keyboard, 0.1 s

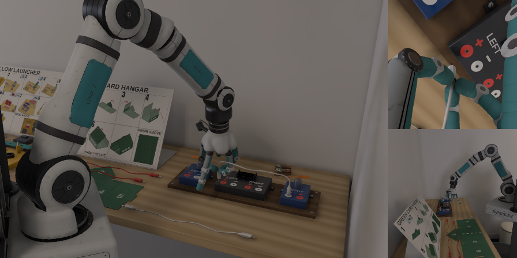R 92 527 1129, 6 98 16, 94 0 -34, 6, tips 0 -11 132, 95 -31 143, 7 8 132, -7 9 133, -96 -31 143. Base. Camera 617, 1 33 94, 100 -3 0

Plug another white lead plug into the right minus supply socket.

> d5 r3 s8 k1 q5 x6 ring 1 0 0
